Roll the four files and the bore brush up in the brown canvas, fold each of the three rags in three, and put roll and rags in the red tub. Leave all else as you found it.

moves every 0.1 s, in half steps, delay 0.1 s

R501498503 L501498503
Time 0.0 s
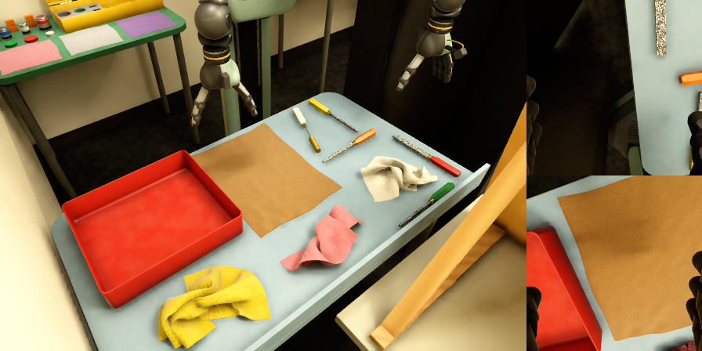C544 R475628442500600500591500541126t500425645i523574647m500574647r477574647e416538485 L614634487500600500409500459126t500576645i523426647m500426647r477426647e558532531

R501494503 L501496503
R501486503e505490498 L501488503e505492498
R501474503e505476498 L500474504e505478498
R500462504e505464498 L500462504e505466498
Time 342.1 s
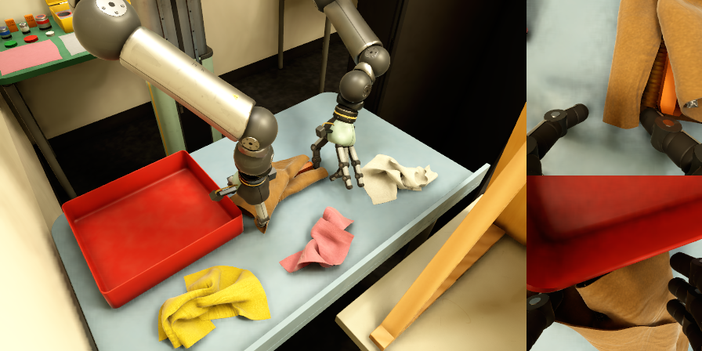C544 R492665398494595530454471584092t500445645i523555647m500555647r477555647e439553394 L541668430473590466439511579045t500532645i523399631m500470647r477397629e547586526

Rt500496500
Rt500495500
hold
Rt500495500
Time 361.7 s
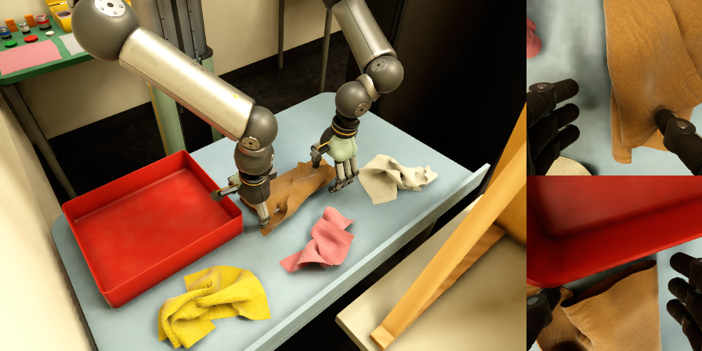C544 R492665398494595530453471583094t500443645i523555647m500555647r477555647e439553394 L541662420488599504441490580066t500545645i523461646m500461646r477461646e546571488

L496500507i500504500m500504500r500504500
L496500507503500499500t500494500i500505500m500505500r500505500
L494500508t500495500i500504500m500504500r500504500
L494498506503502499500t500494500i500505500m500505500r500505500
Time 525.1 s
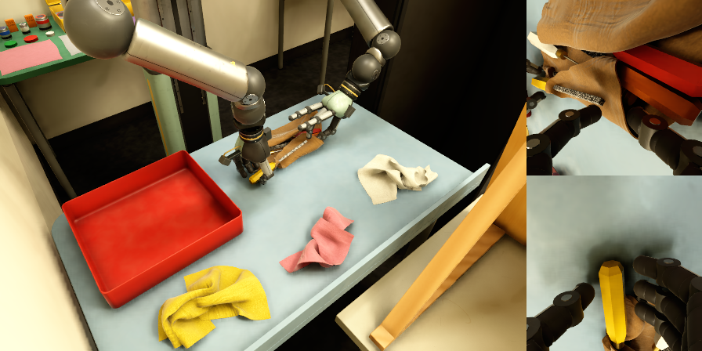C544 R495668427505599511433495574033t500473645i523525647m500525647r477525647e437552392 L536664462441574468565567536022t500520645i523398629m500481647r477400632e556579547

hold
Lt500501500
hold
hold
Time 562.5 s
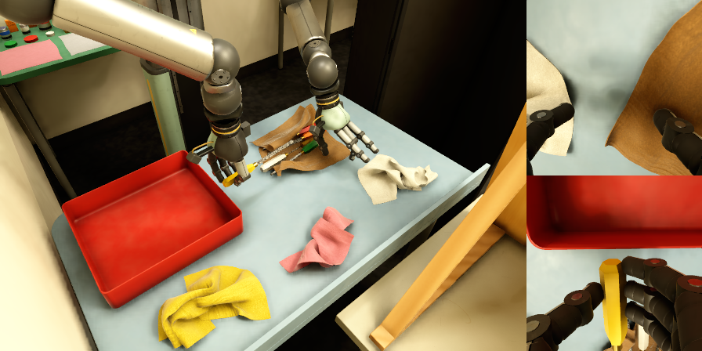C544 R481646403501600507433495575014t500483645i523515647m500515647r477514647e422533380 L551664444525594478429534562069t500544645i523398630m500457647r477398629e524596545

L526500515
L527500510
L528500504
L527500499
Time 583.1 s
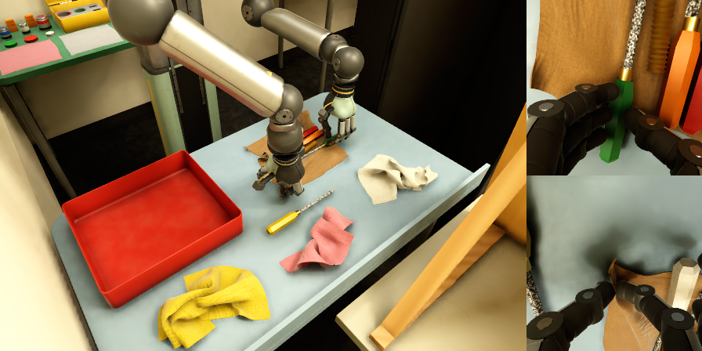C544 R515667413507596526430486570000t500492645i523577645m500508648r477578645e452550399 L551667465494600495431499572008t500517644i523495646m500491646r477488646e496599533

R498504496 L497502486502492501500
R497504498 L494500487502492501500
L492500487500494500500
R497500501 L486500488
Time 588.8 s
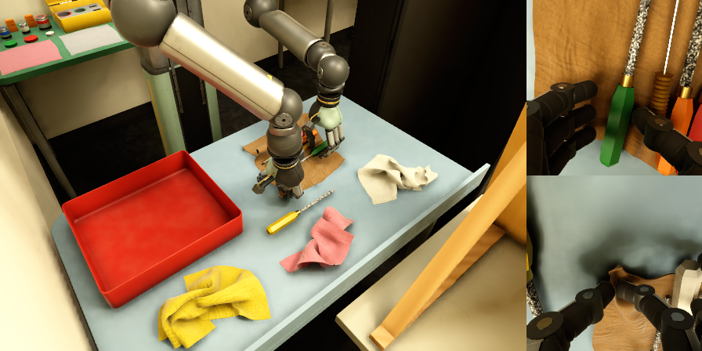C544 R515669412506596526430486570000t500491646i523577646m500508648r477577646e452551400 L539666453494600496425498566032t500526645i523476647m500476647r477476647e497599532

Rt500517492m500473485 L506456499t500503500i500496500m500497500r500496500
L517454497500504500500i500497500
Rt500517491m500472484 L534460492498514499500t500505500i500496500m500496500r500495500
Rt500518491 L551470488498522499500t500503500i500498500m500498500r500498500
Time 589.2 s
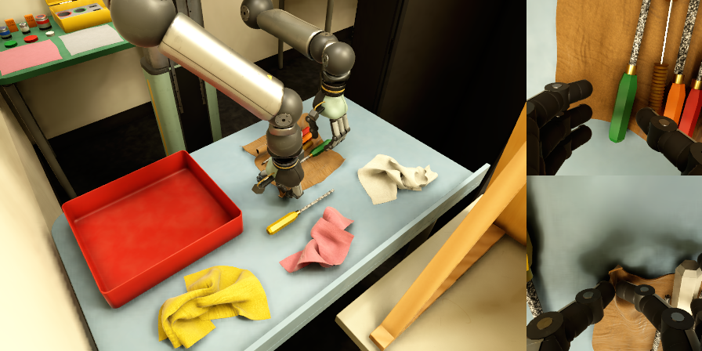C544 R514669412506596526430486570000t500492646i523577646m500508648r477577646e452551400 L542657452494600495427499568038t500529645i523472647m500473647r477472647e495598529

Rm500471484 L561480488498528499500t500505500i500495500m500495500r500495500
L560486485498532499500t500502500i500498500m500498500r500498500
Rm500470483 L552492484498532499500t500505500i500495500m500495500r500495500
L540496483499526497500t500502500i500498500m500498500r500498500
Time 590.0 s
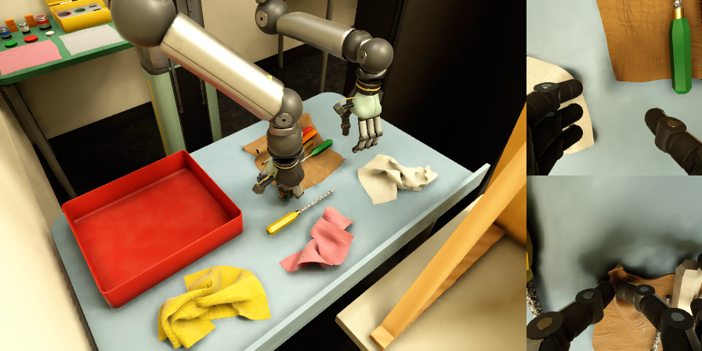C544 R515669412506596526430486570000t500492645i523577646m500508648r477577646e452551400 L561653446494600496455501589054t500536645i523465647m500465647r477464647e506597515

hold
hold
Lt500503501i500496501m500497501r500496501
Lt500511503i500485501m500489502r500485501
Lt500522503i500458496m500477502r500457495
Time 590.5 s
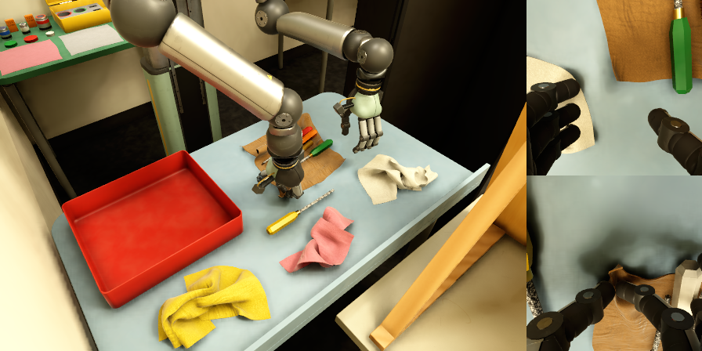C544 R514669412506596526430486570000t500492645i523577646m500508648r477577646e452551400 L561653446494600495455501589060t500540645i523462647m500462647r477461647e506597514

Lt500530500i500448488m500470499r500449488
Lt500527498i500458486m500474498r500459487
Lt500518496i500475487r500478489
Lt500509497i500486490r500489492
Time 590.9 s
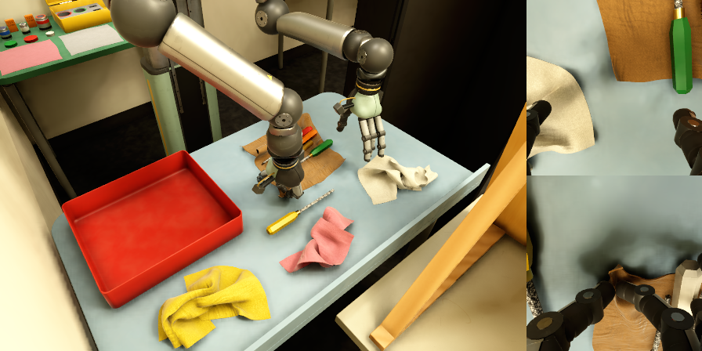C544 R515669412506596526430486570000t500492645i523577646m500508648r477577646e452551400 L561653446494600495455501589109t500563648i523417642m500436649r477417642e506597515

Lt500503498r500492493
Lt500502499
L499498502500502500500t500497500m500504500
L499498502500504500500t500494500m500508500
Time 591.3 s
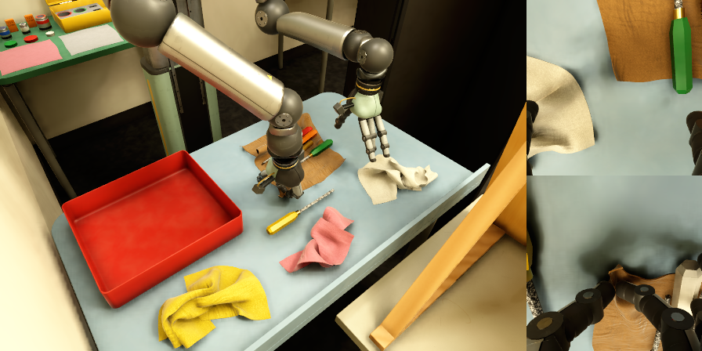C544 R515669412506596526430486570000t500492645i523577646m500508648r477577646e452551400 L561653446494600495455501589126t500575645i523398630m500425647r477399630e506597515

L497500501500506500500t500490500m500510499
L494502501501510498500t500489500m500510499
L493502500499514497500t500491499m500510499
L493502503498518499500t500492500m500510500
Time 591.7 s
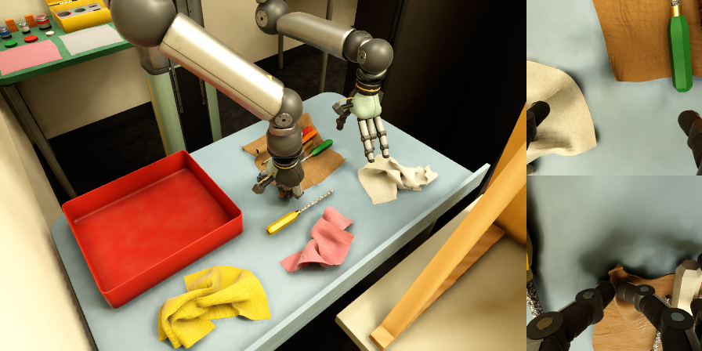C544 R515669412506596526430486570000t500492645i523577646m500508648r477577646e452551400 L561654446494600496458501591114t500567645i523398630m500435647r477398629e506597515

L493502503498522499500t500494500m500510500
L492504502499526497500t500494500m500511500
L490504501499528497500t500493500m500511500
L489504502499530497500t500492499m500512500
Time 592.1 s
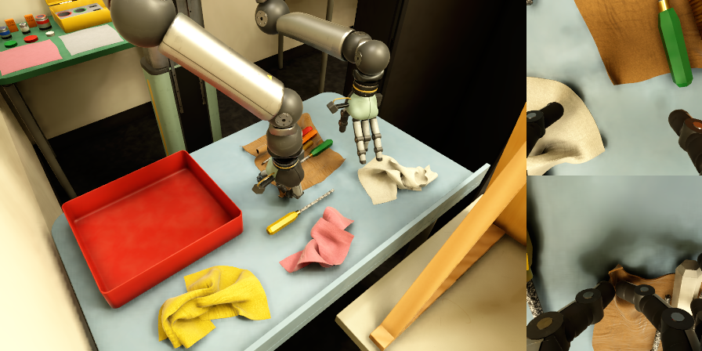C544 R515669412506596526430486570000t500492645i523577646m500508648r477577646e452551400 L559655446495600496475503597090t500557645i523398630m500449647r477398629e506597515

L489506502498532499500t500492499m500512500
L489506502498534499500t500492500m500512500
L487506501499534497500t500492500m500512500
L487506501499536497500t500491500m500512500
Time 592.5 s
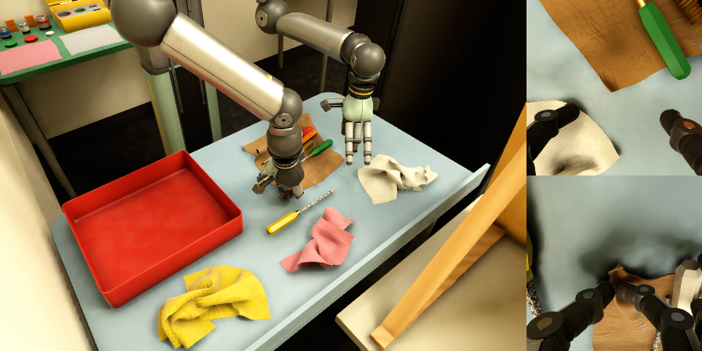C544 R515669412506596526430486570000t500492645i523577646m500508648r477577646e452551400 L557656446495600496499504600068t500549645i523398630m500463647r477398629e506597516

L487506501499538497500t500491500m500506500
L487506501499538497500t500491500m500505500
L486506503501536498500t500490500m500504500
L487506501500536500500t500489500m500503500
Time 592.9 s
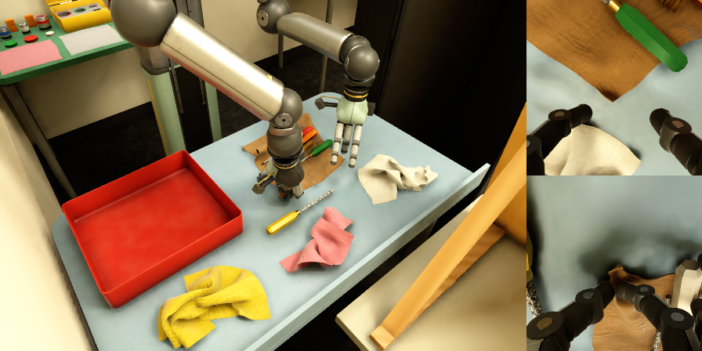C544 R515669412506596526430486570000t500492645i523577646m500508648r477577646e452551400 L555658446497600497527504596049t500540645i523398630m500473647r477398629e507597517

L487506501498538499500t500488500e514498493
L489506502499536497500t500497499i500500499m500507498r500501501e518498495
L490506501499534497500t500499500m500501500r500499500e514500497
L490506501500532500500t500498500i500499499m500499500e511500498
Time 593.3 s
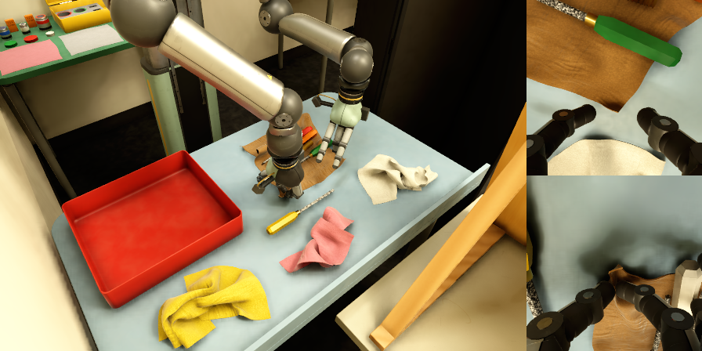C544 R514669412506596526430486570000t500492645i523577646m500508648r477577646e452551400 L552659446498600498553503585034t500529645i523398630m500477646r477398629e509597517

L489504502500530500500t500497500m500502500r500500501
Ri500500499 L490502501499528497500t500490498i500499499m500513496r500505504
L490504501499526497500t500498500i500497497m500498500r500501500
L492504502500524500500t500499500i500496497m500495501r500498498
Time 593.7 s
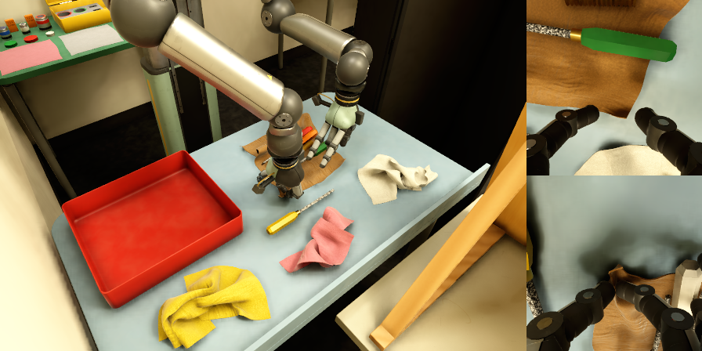C544 R514669412506596526430486570000t500492645i523577646m500508648r477577646e452551400 L551661446498600498571502570027t500526645i523400632m500482645r477399630e511597517

Ri500501500 L493502503500520500500i500496496r500496496
L494502501500516500500i500497497
L494502501500512500500r500496496
L494500501500508500500r500496496
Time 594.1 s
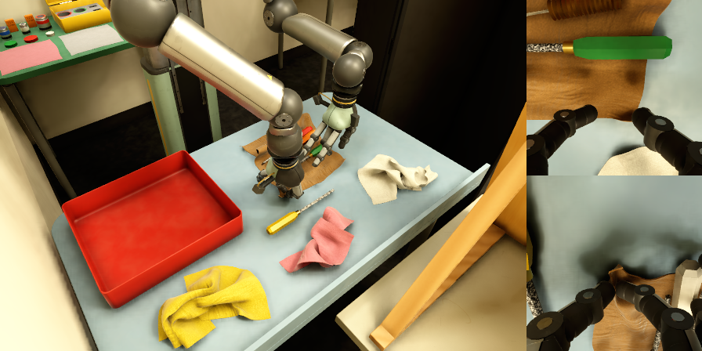C544 R515669412506596526430486570000t500492645i523578645m500508648r477577646e452551400 L549662446498600499581502558030t500525644i523398629m500477646r477402633e512597518

Lr500496496
L499498502
hold
hold
Lr500494494
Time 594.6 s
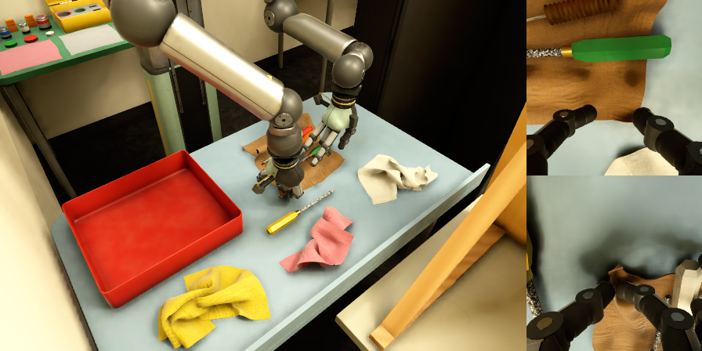C544 R515669412506596526430486570000t500492645i523578645m500508648r477577646e452551400 L549662446498600499583502555030t500525644i523398629m500477646r477402633e512597518

L497504501
L497514501
L499524502r500496496
L501530503
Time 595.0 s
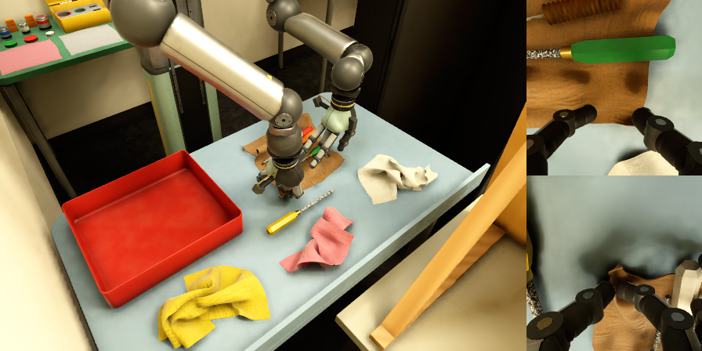C544 R514669412506596526430486570000t500492645i523578645m500508648r477577646e452551400 L549665446498600499583502555030t500525644i523398629m500477646r477401632e514597519

L501528503
L499518502
L499510502
L499506502r500496496
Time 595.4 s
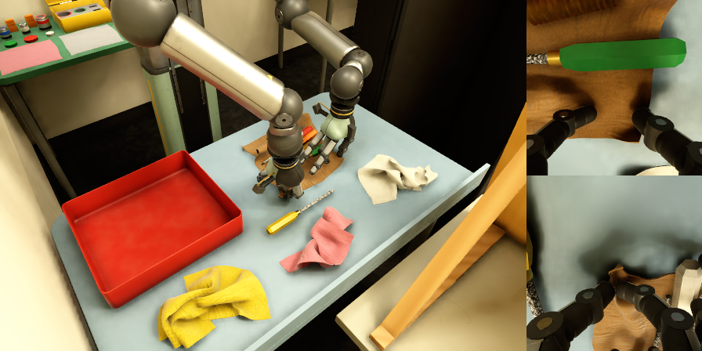C544 R515669412506596526430486570000t500492645i523578645m500508648r477577646e452551400 L549670446498600499583502555030t500525644i523398629m500477646r477402633e520596522

L497504501
L497504501t500501501
hold
Lr500496496
Lt500502501
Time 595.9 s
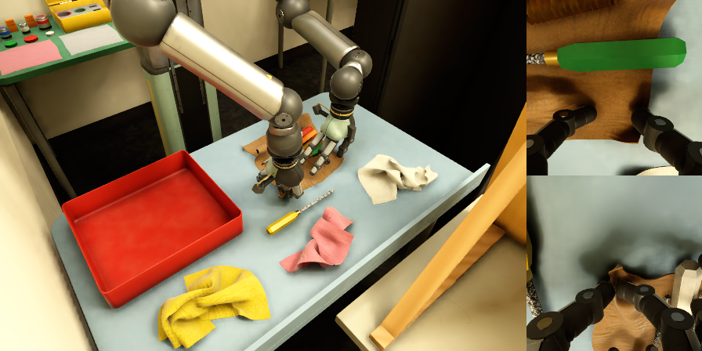C544 R514669412506596526430486570000t500492645i523578645m500508648r477577646e452551400 L549670446499600499583501556030t500524644i523398629m500477646r477402633e521596522

Lt500499501m500503500
Lt500497501m500504500
hold
Lt500496500m500504500
Lt500496500m500504500
Lt500496500m500504500
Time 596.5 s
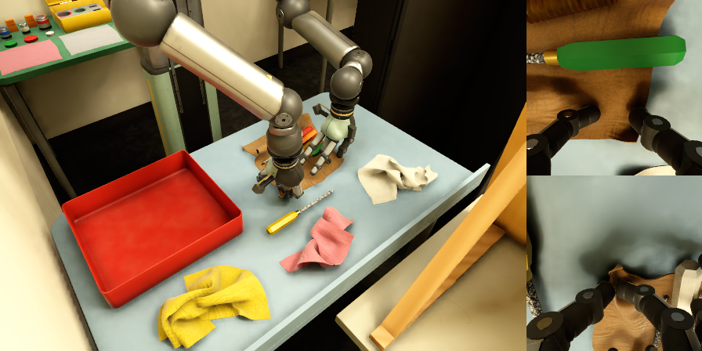C544 R514669412506596526430486570000t500492645i523578645m500508648r477577646e452551400 L549670446499600499583501556024t500522645i523398629m500480646r477402633e521596522

Lm500505500
Lt500497501
Lt500497501m500505500
Lt500496501m500505500
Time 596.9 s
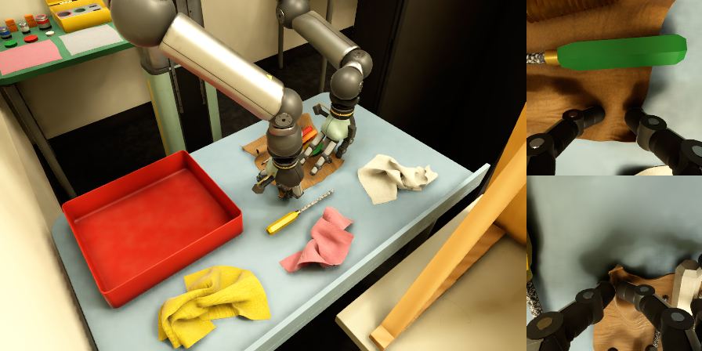C544 R514669412506596526430486570000t500492645i523578645m500508648r477577646e452551400 L549670446499600499583501556017t500519644i523398629m500484646r477402633e521596522

Lt500501500m500505500
Lt500501500m500506500
Lm500506500
Lm500506500
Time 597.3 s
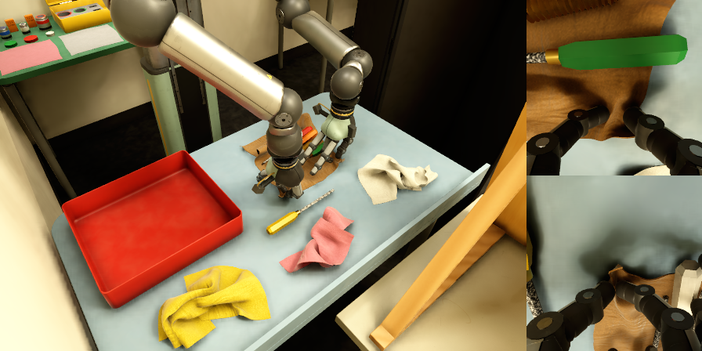C544 R514669412506596526430486570000t500492645i523578645m500508648r477577646e452551400 L549670446499600499583502556011t500517645i523398629m500489647r477402633e521596522

Lm500506500
Lm500506500
Lm500506500
Lt500499500m500503499
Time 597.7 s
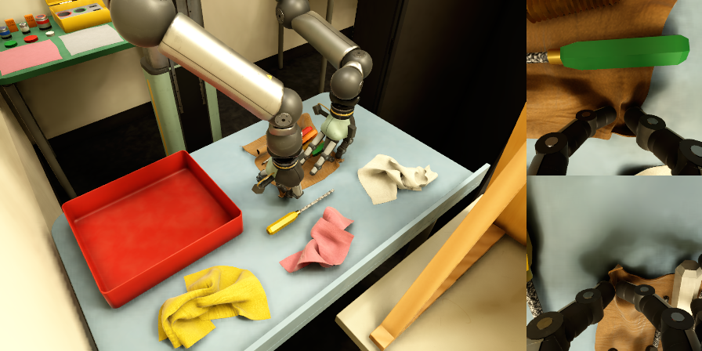C544 R514669412506596526430486570000t500492645i523578645m500508648r477577646e452551400 L549670446499600499583502556005t500518645i523398629m500495647r477402633e521596522

Lt500494499i500503503m500508496r500497497
Lt500490497i500506505m500513493r500501500
Lt500490497m500514493r500504503
Li500506505r500504503
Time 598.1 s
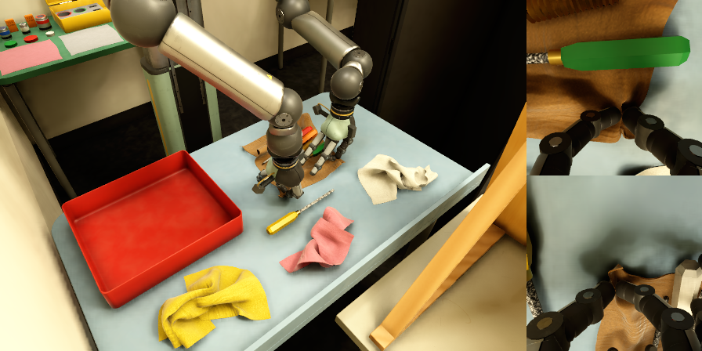C544 R515669412506596526430486570000t500492645i523578645m500508648r477577646e452551400 L549670446499600499583502556000t500516644i523400631m500499646r477404635e521596522

Li500506505r500503502
Lt500492497i500507505r500502501
Li500507505
hold
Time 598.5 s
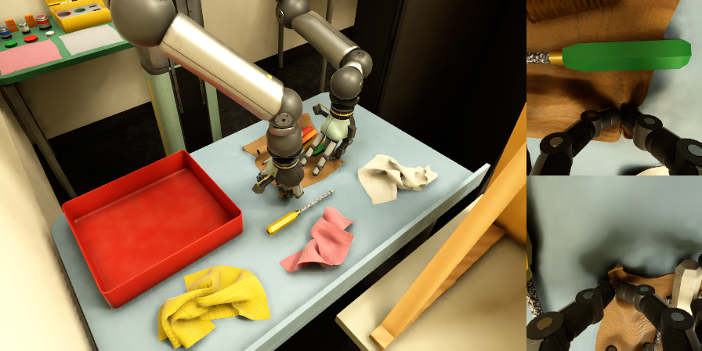C544 R515669412506596526430486570000t500492645i523578645m500508648r477577646e452551400 L549670446499600499583502556000t500515644i523406636m500499646r477411640e521596522

Li500505503r500497498
L498502503t500488495i500503502m500518489
Rm500471484 L498498503498500503500t500487495i500503501m500520489
R497496501m500472484 L501494503494500508500i500502501m500520488
